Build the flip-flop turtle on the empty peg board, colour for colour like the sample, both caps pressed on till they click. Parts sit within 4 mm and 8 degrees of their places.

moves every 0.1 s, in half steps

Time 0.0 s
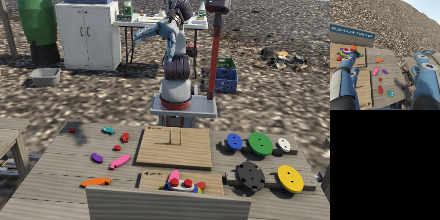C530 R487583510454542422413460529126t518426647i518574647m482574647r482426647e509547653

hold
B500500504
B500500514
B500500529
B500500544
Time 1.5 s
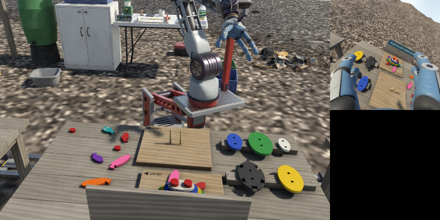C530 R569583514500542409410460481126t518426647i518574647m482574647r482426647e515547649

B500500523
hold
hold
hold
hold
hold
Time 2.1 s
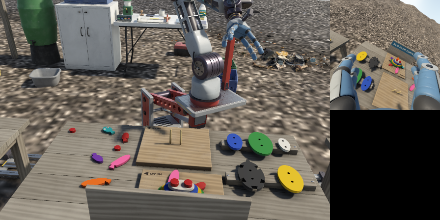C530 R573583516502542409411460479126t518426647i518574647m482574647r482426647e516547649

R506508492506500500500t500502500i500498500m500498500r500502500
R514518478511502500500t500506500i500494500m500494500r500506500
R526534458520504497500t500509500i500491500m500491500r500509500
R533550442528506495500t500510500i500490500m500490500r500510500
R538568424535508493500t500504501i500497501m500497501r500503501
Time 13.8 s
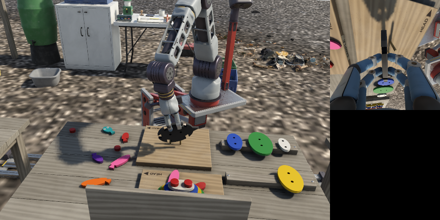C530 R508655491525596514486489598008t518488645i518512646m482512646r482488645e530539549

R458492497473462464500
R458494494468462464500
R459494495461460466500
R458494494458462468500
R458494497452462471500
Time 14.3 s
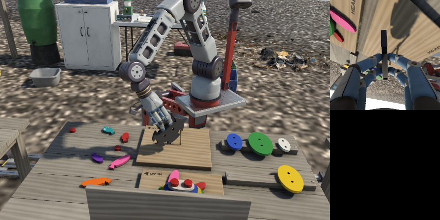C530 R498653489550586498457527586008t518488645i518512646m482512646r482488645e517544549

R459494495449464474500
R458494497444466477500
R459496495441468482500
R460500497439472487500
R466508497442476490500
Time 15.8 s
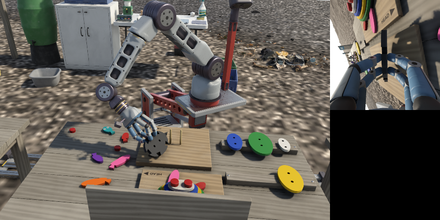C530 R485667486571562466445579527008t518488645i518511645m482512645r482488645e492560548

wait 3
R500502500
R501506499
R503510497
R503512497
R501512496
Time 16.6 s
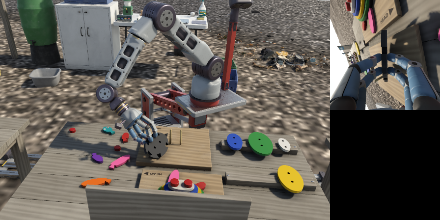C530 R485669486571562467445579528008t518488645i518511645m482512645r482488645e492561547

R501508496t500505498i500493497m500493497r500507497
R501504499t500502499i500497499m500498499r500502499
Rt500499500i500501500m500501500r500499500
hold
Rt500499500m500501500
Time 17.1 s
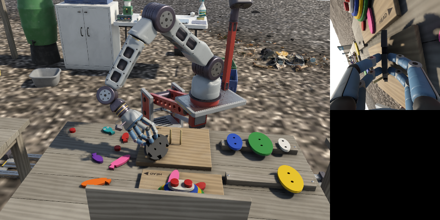C530 R486670486571562466445579527011t518486646i518513645m482513646r482486646e491562546

Rt500499500i500501500r500499500
Rt500497500i500503500m500503500r500497500
Rt500495500i500506500m500507500r500494500
Rt500495501i500506501
Rt500496501i500505501m500504501r500496501
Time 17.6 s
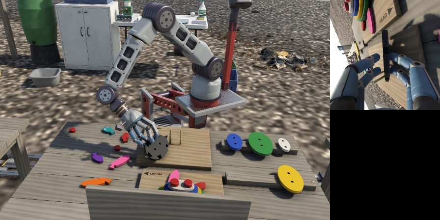C530 R486670486571562466445579527021t518481646i518518646m482519646r482481646e491561547

Rr500497501
R496504501
R491510503t500499500
R489518506
R487520507
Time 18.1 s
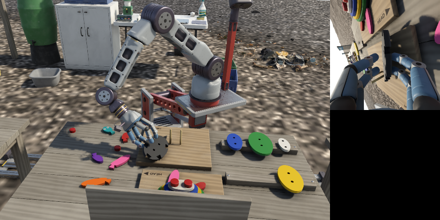C530 R484672486571562467445579527027t518479647i518521646m482521647r482479647e490563546

R489518506
R490514504
hold
hold
hold
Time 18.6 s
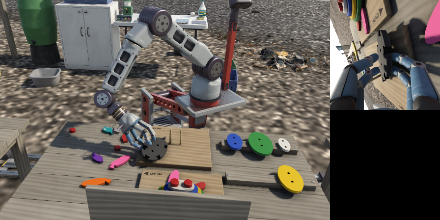C530 R482675487571562466445579527027t518478647i518521646m482521647r482479647e488565546

R497498500
R491494503
R484488507
R482482510
R477476511
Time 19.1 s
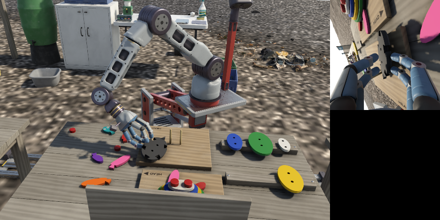C530 R479672488571562466445579527027t518478647i518521646m482521647r482479647e487565547

R476470512
R479466510
R486468508
R493474504
R497480503
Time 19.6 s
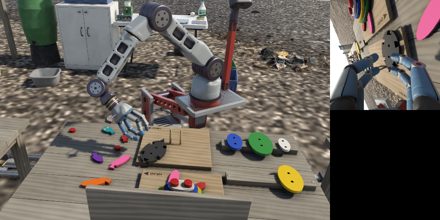C530 R475665490571562466445579527027t518478647i518521646m482521647r482479647e488562551

hold
hold
hold
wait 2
R507502501506500506500t500497500i500504500m500504500r500496500
R517504503514500514500t500493500i500507500m500507500r500493500
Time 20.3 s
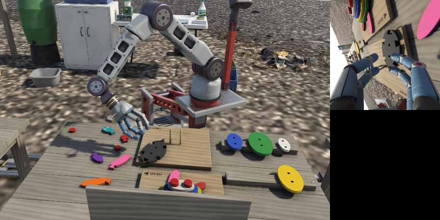C530 R476664491569565468443576529030t518477647i518523646m482523647r482477647e489561551

R530504507524500527500t500490500i500510500m500510500r500490500
R537504509531500540500t500489500i500511500m500511500r500489500
R539494512532502553500t500489500i500511500m500511500r500489500
R537486512528504563500t500489500i500511500m500512500r500489500
R531472506518506567500t500489500i500512500m500512500r500488500
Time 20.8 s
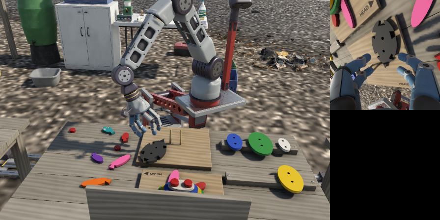C530 R484664494535593486419538545064t518459647i518539647m482539647r482461647e509546553

R525462497506506567500t500489500i500512500m500512500r500488500
R527452488492502564500t500490500i500512500m500512500r500488500
R528452480482500556500t500490500i500511500m500511500r500488500
R527476476478498544500t500490500i500511500m500511500r500489500
R523510478480498531500
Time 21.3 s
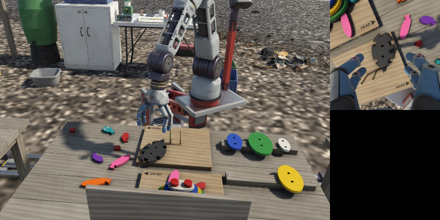C530 R489656490489596476411501545098t518443647i518557647m482557647r482443647e533532564

R519544485486498517500
R511564494493498507500
R504562499497500503500
R501544501
R501522501
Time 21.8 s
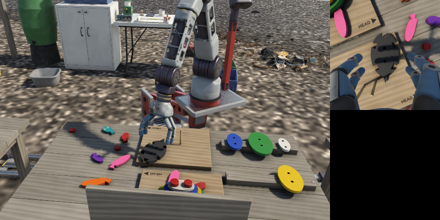C530 R491668488483594471411498545102t518441647i518559647m482559647r482441647e532535558

hold
hold
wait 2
R497502497504500499500
R496506496509500494500
R494514489517500489500
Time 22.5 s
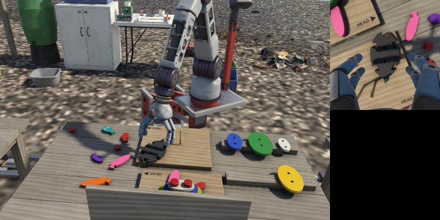C530 R491669488486596475411498545102t518441647i518559647m482559647r482441647e531536556

R493522487524500488500
R490528482530498485500
R490530482530500482500
R490532484524500485500
R496530490518500490500
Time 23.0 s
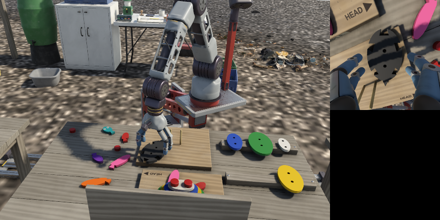C530 R489677485499600497410500544102t518441647i518559647m482559647r482441647e523544544

R497528494
R499524496504500499500t500502500i500499500
R499516501t500506500i500495500m500497500r500504500
R500510500t500505500i500492500m500493500r500507500
Ri500495500m500491500r500509500
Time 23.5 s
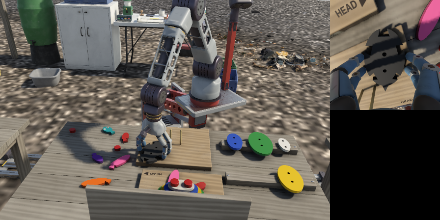C530 R489681484500600501410499544092t518446647i518554647m482555647r482446647e521548539

Rt500501500i500495500m500497500r500504500
R500500500t500501500m500497500r500503500
Rt500502500i500499500r500499500
Rt500503500i500501500
Rt500501500i500496500r500503500
Rt500505500i500490500m500492500r500509500
Rm500491500r500510500
Rt500505500r500508500
R500492500m500494500r500508500
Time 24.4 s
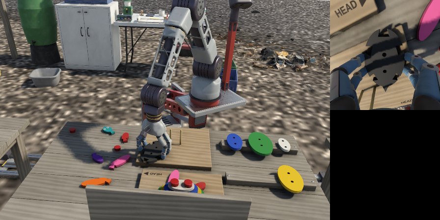C530 R489681484500600501410499544086t518448647i518550646m482550647r482449647e521549539

R500480500
R501456501500502500500
R503436503500506500500m500494500
R510418507500514500500
R517416511500524500500
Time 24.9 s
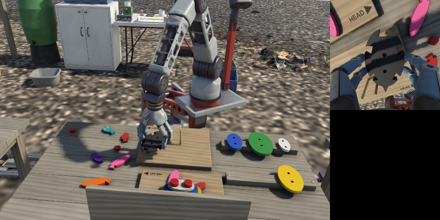C530 R490667485500600501413499550085t518449646i518550646m482549647r482449647e525543545

R531428520500544500500
R542452526500562500500
R553476534501576499500
R558490539501586499500
R560498539500590500500
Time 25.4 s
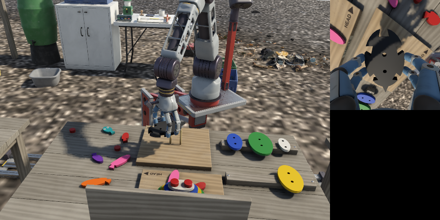C530 R502658493500600501458499591085t518449646i518550646m482549647r482449647e534535556

R559502537500586500500i500494500m500495500r500506500
R549508533500572500500
R537512526501556499500m500496500
R522514514501534499500
R511512506500518500500
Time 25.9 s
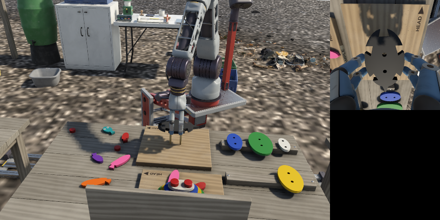C530 R512661499500600501507499600085t518449646i518550646m482549647r482450647e539532561

R504508501500506500500
hold
hold
hold
Rt500503500i500495500
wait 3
R499502501
R499508501499502501500
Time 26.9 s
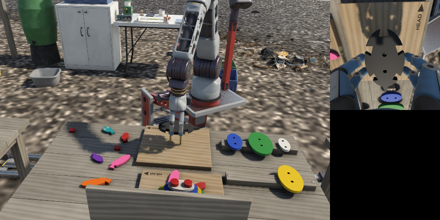C530 R512662500500600501508499600085t518449646i518550646m482550647r482450647e539532561

R500516500
R501526501
R500538500
R500554500
R500564500
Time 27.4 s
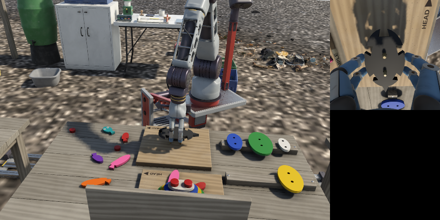C530 R512671500500600501509499600086t518448646i518551646m482550647r482449646e536535556

R500564500i500493501m500494501
R500554500t500504501i500492501r500507501
R500536500m500493501
R500520500m500493500
Rt500505500i500492500r500509500
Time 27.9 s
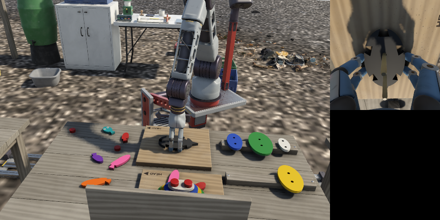C530 R512681500500600501509499600087t518448647i518551647m482550647r482448647e533539547

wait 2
R500500500t500502500i500496500m500496500r500504500
R500498500t500499500i500499500m500499500r500499500
Ri500501500m500501500
Rt500499500r500499500
Rt500499500i500501500m500501500
Ri500501500m500501500r500499500
Rt500495500i500505500m500505500r500495500
R500498500i500506500m500506500r500494500
R500488500r500496500
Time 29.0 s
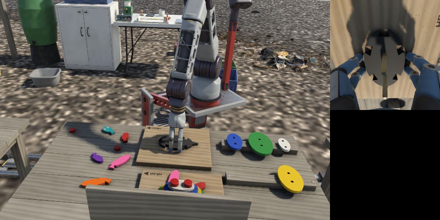C530 R512681500500600501509499600099t518442647i518557647m482556647r482442647e533539547

R497474500t500501500i500501500m500501500r500501500
R492450497500496500500t500501500i500501500m500501500r500501500
R485428493499492501500t500505500i500499500m500500499
R468416487496482504500t500506500i500495500m500496500r500504500
R446422480490472507500t500506500i500494500m500492500r500506500
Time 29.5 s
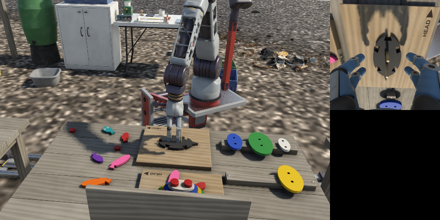C530 R507665497498600498500502600092t518447647i518555647m482555647r482445647e536534557

R423450470484462513500t500507500i500492500m500490500r500509500
R404482462477454520500t500508500i500490500m500489500r500510500
R393518456477446525500i500489500m500489500r500511500
R386536455478444529500t500505500i500489500m500489500r500511500
R385550451486444531500t500505500i500489500m500489500r500512500
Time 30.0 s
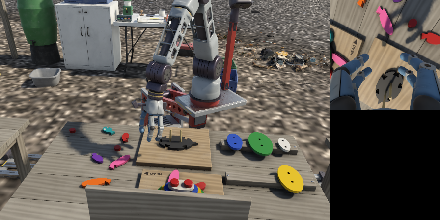C530 R481665487485596477456514589068t518457647i518540647m482539647r482460647e529536557

R387552454494446528500t500506500i500488500m500489500r500512500
R399552457501452524500t500507500i500494500m500495500r500505500
R416544465505462520500t500509500i500495500m500495500r500505500
R442534475504474513500t500505500i500496500
R463522485503484509500t500505500r500503500
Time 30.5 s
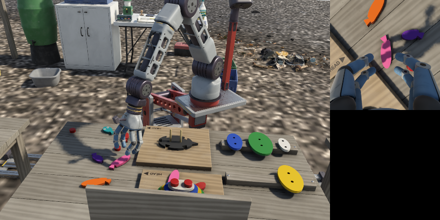C530 R460676478479594472427504569047t518467647i518530647m482530647r482470647e514547546

R483512494i500496499m500496499r500504499
Rt500506499i500492498m500491498r500509498
R501502501500500500500t500502500i500500501m500501500r500501500
Ri500502501m500503501r500498501
Rr500496501
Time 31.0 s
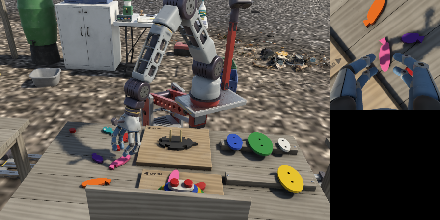C530 R459677477478594472426503567041t518471647i518528647m482528647r482472647e512548545

hold
hold
R499500499503500497500
R497504494509500494500
R493510490516500487500
R492514489523500483500
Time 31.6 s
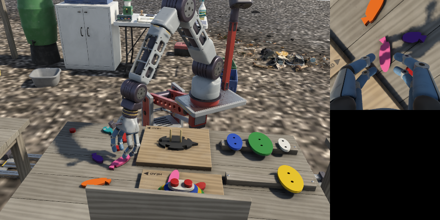C530 R458678476484596479426502567042t518471647i518528647m482529647r482471647e511550543

R489516486527500479500
R490518484529500478500
R490522487524500479500
R494524491517500486500
R496526496510500493500
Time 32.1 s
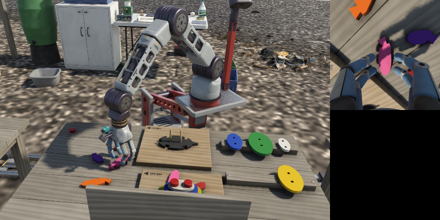C530 R456684474499600499426500567042t518471647i518528647m482529647r482471647e504562534

R499524499t500502500i500498500m500498500r500502500
R500518500501500499500t500505500i500494500m500494500r500505500
R500510500t500505500r500505500
Rt500505500i500494500m500494500r500505500
R500502500t500505500i500495500m500495500r500505500
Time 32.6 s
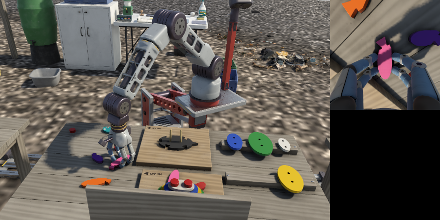C530 R456687474500600501426500567029t518477647i518522647m482522647r482477647e502565531

Rt500503499i500495499m500495499r500504499
Rt500506498i500491497m500491497r500508497
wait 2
Rm500493498
hold
R500498500
R500490500
